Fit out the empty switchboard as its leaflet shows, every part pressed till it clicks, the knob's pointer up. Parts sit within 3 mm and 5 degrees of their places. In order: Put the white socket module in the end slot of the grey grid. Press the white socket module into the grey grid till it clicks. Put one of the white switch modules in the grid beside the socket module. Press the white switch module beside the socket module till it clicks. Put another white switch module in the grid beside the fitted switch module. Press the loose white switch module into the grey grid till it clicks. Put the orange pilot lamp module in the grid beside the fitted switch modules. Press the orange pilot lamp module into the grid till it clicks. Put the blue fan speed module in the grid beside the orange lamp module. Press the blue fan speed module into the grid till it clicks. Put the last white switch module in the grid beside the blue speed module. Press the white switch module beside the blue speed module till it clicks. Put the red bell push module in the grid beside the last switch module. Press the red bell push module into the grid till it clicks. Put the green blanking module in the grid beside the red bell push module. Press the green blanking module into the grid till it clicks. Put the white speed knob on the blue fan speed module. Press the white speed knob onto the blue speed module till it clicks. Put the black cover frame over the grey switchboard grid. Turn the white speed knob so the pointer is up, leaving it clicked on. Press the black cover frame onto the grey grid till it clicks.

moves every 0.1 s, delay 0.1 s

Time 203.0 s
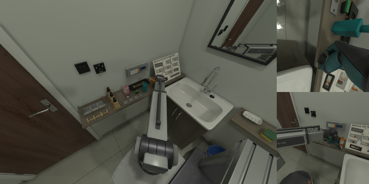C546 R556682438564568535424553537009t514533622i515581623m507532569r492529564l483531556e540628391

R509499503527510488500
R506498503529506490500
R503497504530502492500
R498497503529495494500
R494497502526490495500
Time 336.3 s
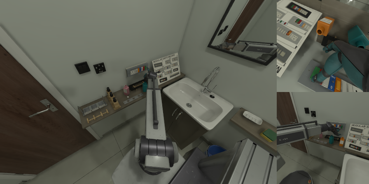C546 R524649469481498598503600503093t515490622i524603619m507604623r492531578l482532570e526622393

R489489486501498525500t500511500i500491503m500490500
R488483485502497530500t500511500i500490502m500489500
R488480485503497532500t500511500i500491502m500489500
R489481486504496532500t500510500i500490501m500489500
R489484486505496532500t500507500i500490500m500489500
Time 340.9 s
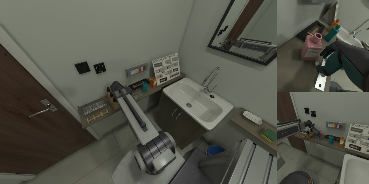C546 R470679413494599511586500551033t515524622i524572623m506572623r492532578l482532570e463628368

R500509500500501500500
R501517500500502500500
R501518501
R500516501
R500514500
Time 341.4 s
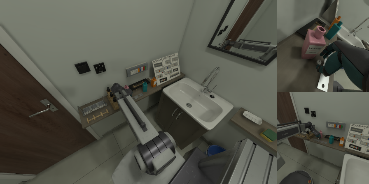C546 R471685413494599511587500550033t515524622i524572623m506572623r492532578l482532570e463632369

R500512500
R500507501
hold
hold
hold
R500501501t500502500i500498500m500498500
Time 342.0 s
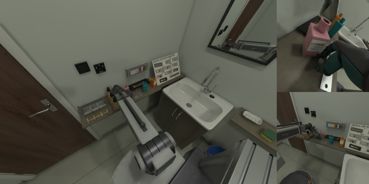C546 R471689413494599511587500550033t515524622i524572623m506572623r492532578l482532570e463636369

R500503501t500506500i500495500m500494500
Ri500495500
Rt500505500i500495500m500494500
Rt500505500i500495500m500494500
Rt500505500i500495500m500494500
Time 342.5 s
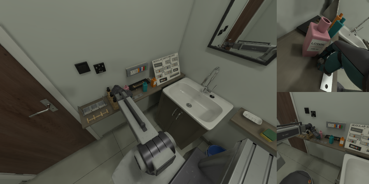C546 R471689413494599511587499550021t515530622i524566623m506566623r492532578l482532570e463636369

Rt499505500i500495500m500494500
R500499500500501500500t500502500i500495499m500494500
R502486500505502499500t500502499i500499500m500498499
R506471502511502498500t501509496i499497499m500496497r500499498l501500499
R516463504516504495500t502517494i499494499m499494497r500499496l501499496
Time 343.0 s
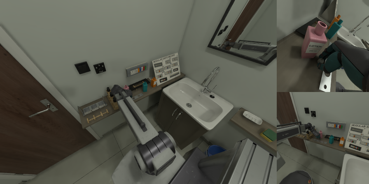C546 R472685413496599516588496548014t515532623i524562623m507561624r492532578l482532570e463635368

R526461507520507492500t502518493i498491498m499491496l502499496
R531465510521508489500t502518493r500499496l502499496
R532470511521508488500i498490497m500490496r500499496l502499496
R531475511522507487500r500499496l501499496
R529479510522506487500r500499496l501499496
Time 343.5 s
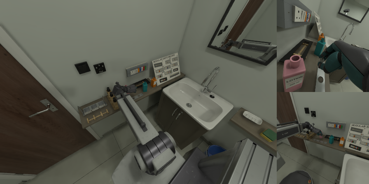C546 R487666418515586548589467531011t515535622i523561623m506561623r492530573l484531564e467630361

R527481510522505486500r500499496l501500497
R526483510522504485500r500499496l500500497
R524485510521502485500r500499496
R523487509521500485500r500499496l500501498
R522489509521498485500
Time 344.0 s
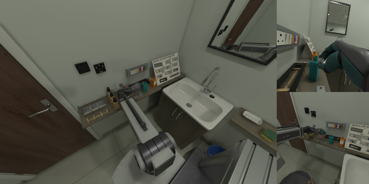C546 R501656424537556574578438508011t515535622i523561622m507561623r492528567l483530559e472640360

R520490510521497484500
R520491510520495484500r500500497l500500499
R520491510519493484500
R519492510518490485500
R518493511517488485500
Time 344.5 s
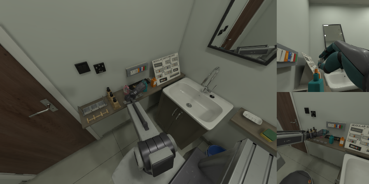C546 R512649429539515591558420489011t515535622i524561622m507561623r492528564l483531556e484655363

R517493511516487484500
R516494511515485484500
R515494511512483485500
R514494512510482486500
R512495512507481486500
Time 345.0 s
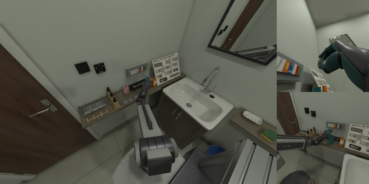C546 R520643435513484598539410480011t515535622i523561622m507561623r492528564l483531556e505666368

R510496513505480485500
R507496514503479485500
R504496515501479486500
R499496517498479486500
R495497520496479486500
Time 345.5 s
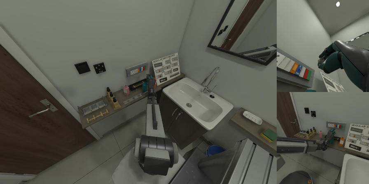C546 R522641442472480594522403486011t515535622i523561622m507561623r492528564l483531556e528668377

R489499525495479486500
R483500528494480487500
R480500529495484489500
R482499526497488492500
R487499518498494496500
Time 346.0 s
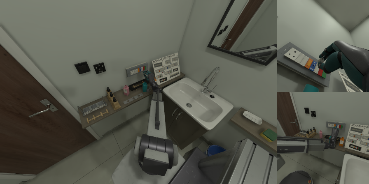C546 R514641454439497580502400498011t515535622i523561622m507561623r492528564l483531556e540662393

R492499511499498498500
R495499506
R496499505
R497500504
R498500503
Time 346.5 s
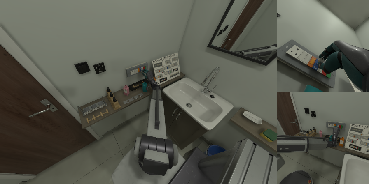C546 R511641459437500577500400500011t515535622i523561622m507561623r492528564l483531556e540661400

R498500502
hold
hold
hold
R498502502496500507500
R496503503493501512500
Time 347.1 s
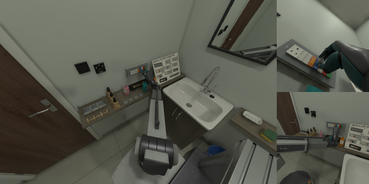C546 R510641460437500577500400500011t515535622i523561622m507561623r492528564l483531556e540661400

R494503505495501509500
R493502507
R494501508
R495500507
R497500505
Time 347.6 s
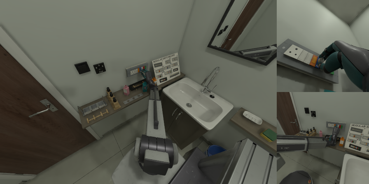C546 R508642462437498578511401506011t515535622i523561622m507561623r492528564l483531556e535663401

R499499504
R499499504
R498499504
R497500503
R498501501
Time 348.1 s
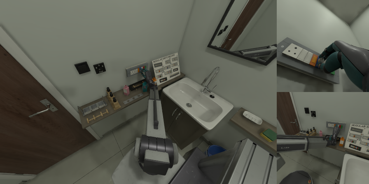C546 R507642464437498578511401506011t515534622i523561622m507561623r492528564l483531556e534663403

hold
hold
R497501503t502520492i499490498m499489495r499501499
R496501504t503523490i498488497m499487494
Rt503524489i498487496
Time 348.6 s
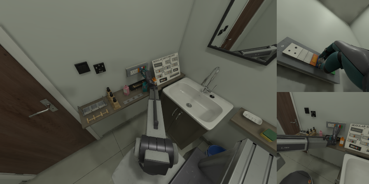C546 R507642465437497578511401506011t515535622i524561622m506561623r492528564l483531556e534663403

Rm499486493
hold
R498500502
hold
hold
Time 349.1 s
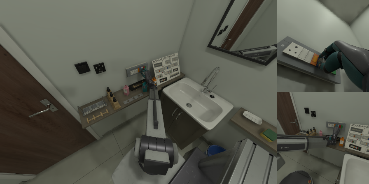C546 R507642465437497578511401506010t515535621i524560622m505560623r492529564l483531556e533663404

R497501503
R496501505
R495501507
R494501509
R494501509m500488495
R494501509
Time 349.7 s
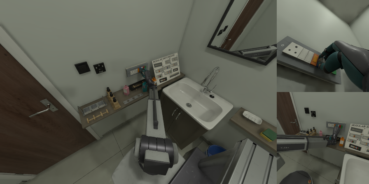C546 R506641466437497578511401505009t515535622i524559622m505559622r492529564l483531556e533663405

hold
hold
R496501505
R499501501
R500501499
R501501497
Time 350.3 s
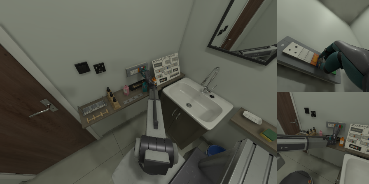C546 R506642466438498578511401506010t515535621i524559622m505560622r492529564l483531556e533663404

hold
R500500499m500485494
hold
hold
R498500502
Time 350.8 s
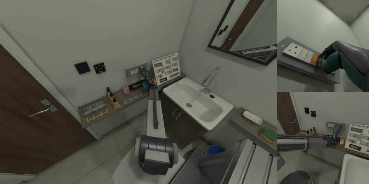C546 R507642465437498578511401506010t515536621i524560622m506561623r492529564l483531556e534663403

R497500504t503517493i498491498m500488495
Rt501506498i499497499m500496498
R498501501t499500500i500500499m500501500r500499500
Rt499500500i500501500r500500501
Rt500500499m500501500r500501500
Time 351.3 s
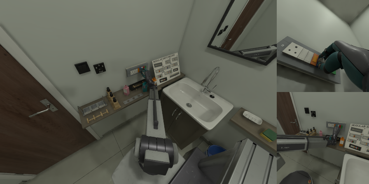C546 R507642465437498578511401506013t515534622i525561623m506562623r492528564l483531556e533663404

Rt500499500i500501500m500501500r500500499
Rt500497500i500503500m500503500r500500499
R499500501t500492500i500509500m500508500r500500503l500500503
Ri499512499m500509499r500501507l500500508
Ri499506499m500508499r500501505l500500506
Ri499501500m500506500r499503506l500501509
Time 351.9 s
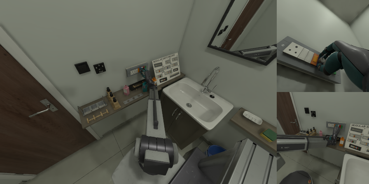C546 R507642465437498578511401506027t515527621i525570623m506568623r492529568l483530559e533663404

R503500495i500498501r499502505
R507500488i500498501m500499501r500501503
R508499486m500497500r500500502
R506497490m500496500r500500502l500501502
R504490496l500501502
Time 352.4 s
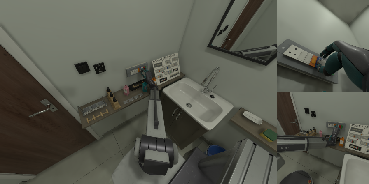C546 R509642461437498578511401506031t515525621i524570623m506572623r492531576l482531568e535663400

R502482501l500501502
R500485504l500501502
R497493506
R495499507
R494500509
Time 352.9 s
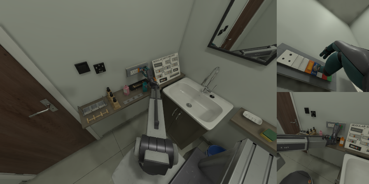C546 R510636461437498578511401506029t515525621i524570623m506569623r491531578l482532570e536658400

R494500509
R493500509t500500501
R493501508
R493501508t499500502
hold
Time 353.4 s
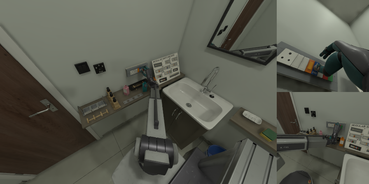C546 R509636464437498578511401507029t516526621i524570623m506569623r491531578l482532570e535657402

hold
R499500497500502501500t499497502i500501499m500502500
R504502486498506501500t499493503i500505500m500505500
R504506481494510500500t500490501i500508500m500508500
R500510481489513498500t500490500i500510500m500510500
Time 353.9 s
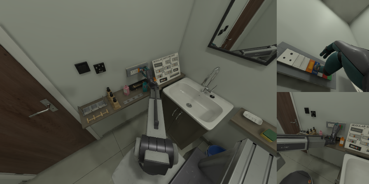C546 R510637460442501581512401510036t515522623i524573623m506573623r491531578l482532570e535657397

R494513485487513497500t500490499i500511500m500511500
R492514488486513496500t500489499i500511500m500511500
R491514491485512495500t500489499i500511499m500511500
R491514493484511494500t500489499i500510498m500511500
R491513495484509493500t500490500i500509498m500509500
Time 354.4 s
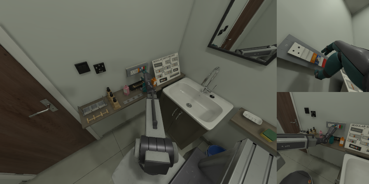C546 R508645453463526589510406531070t515505622i524590623m506590623r491531578l482532570e526652379

R492512495484509493500m500506500
R492512496483508493500
R492512497483507492500
R492511498483507492500
R493511498483506492500
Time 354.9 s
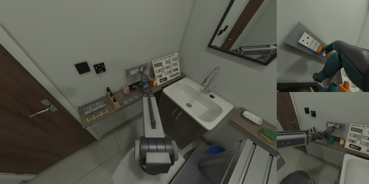C546 R505652451481555581505418557085t515497622i524597621m506598623r491531578l482532570e517643371

R494510499484505492500
R494509500486505493500
R494509500485504493500
R494511500484504492500
R493511500482503492500
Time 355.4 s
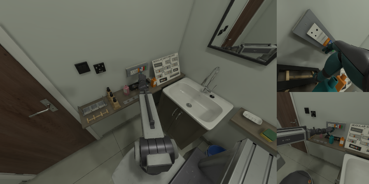C546 R503659449496578563501437578085t515497622i524597621m506598623r491531578l482532570e510635371

R494511501482504492500
R494511501482503493500
R495512502482503493500
R495511502482502493500
R495511503481501493500
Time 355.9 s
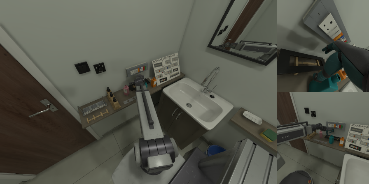C546 R500666448511593534499465594085t515497622i524597621m506598623r491531578l482532570e502627379

R496511503481500494500
R496512503481500495500
R497512503481499496500
R498512504481498497500
R499510504483498498500
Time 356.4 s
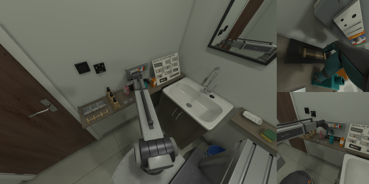C546 R499672448519598501497500600085t515497622i524597621m506598623r491531578l482532570e497622393

R499508503486498498500
R499506502491499499500
R499505501496499500500
R500503501
R500502501
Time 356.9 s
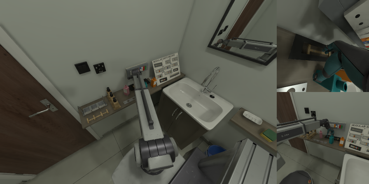C546 R499676448521596484494517598085t515497622i524597621m506598623r491531578l482532570e496621404

hold
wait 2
Rt500499500i500502500
Rt500491500i499511496m500506498r499502506l500500502
Rt500479495i498520490m499518492r497521527l497509517
Rt500472487i498528481m498526486r494559536l491536532
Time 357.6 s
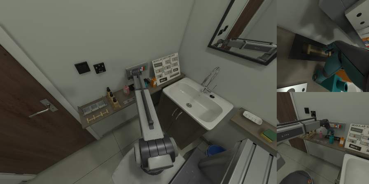C546 R499676448521596484494517598093t515491622i524604619m506601622r491533582l482533572e496622404

Rt499476484i498521483m498524485r496584519l488574517
Rt499487488i499513487m499514490r500573497l488577492
Rt501495493i499505494m500509493l494552478
Rt501498497r501517491l500520484
Rr500509494l501507491
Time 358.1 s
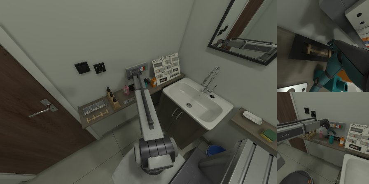C546 R499676448521596484494517598093t515464606i521631599m504630604r488625605l467619584e496622404

R499502500t500503502i500495504m500495504r500499502l503496504
R500505500t500507505i500491508m500491508r500493507l503492509
R500507501t500509508i500489510m500489510r500489509l503491510
R500507501t500511508i500489509m500489509r500489508l501492508
R500507501t500511507i500489508m500489508r500489508
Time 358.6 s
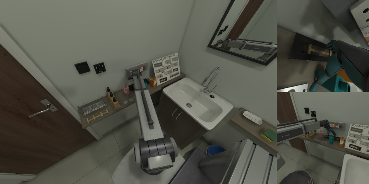C546 R499678448521596484494517598093t515471611i521621608m504622612r488621610l471613590e496623404

R500507500t500510505i500489507m500489507r500494504l500496504
R500507500t500508504i500494503m500494503r500495503l500495503
R500507501t500506502i500495503m500496502r500496502
R500507501t500500501i500499501
R500506501t500503501i500494503m500496502
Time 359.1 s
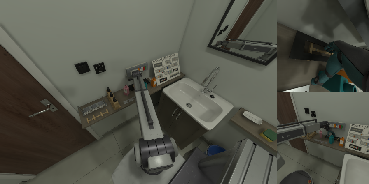C546 R499682448521596484494517598093t515485619i521608616m504610620r488611617l471605595e496626405

R500506501t500498498i501499500m499500500
R500506500t500502500
R500506500l501499501
R500505500i500501500
R500504501
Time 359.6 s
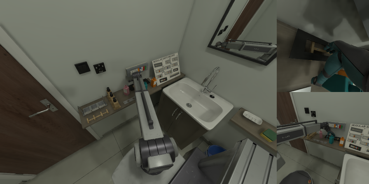C546 R499685448521596484494517598093t515486620i522607616m504609620r488610617l472605596e497629405

R500504501l500501500
R500504501
R499504500
R501504497
R506502491
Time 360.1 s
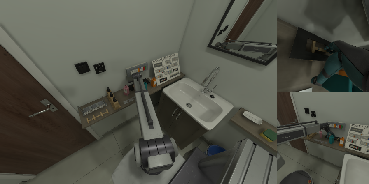C546 R499687448521596484494517598093t515486620i521608617m504609620r488610617l472605596e497631405

R509500487
R510500485
R508500489
R504500495
R499499501
